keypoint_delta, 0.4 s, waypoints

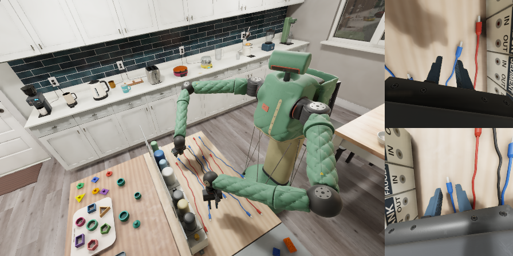R -228 1055 982, -21 94 26, 78 0 62, 28. L 19 1038 525, 2 97 -26, -100 0 -8, 28. Base. Camera 1120, -7 62 78, 99 10 0

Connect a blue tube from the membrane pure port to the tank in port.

R500500500500500500500500500 L495498498499494482499493478
